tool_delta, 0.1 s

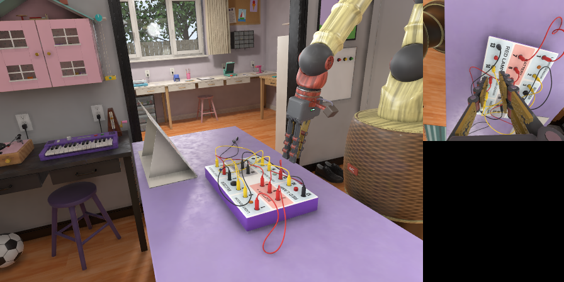R 234 323 745, -12 98 14, -81 -2 -58, 26. Base. Camera 490, -2 34 94, 100 6 0

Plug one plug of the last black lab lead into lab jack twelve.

R487494503498501493500 B500500500
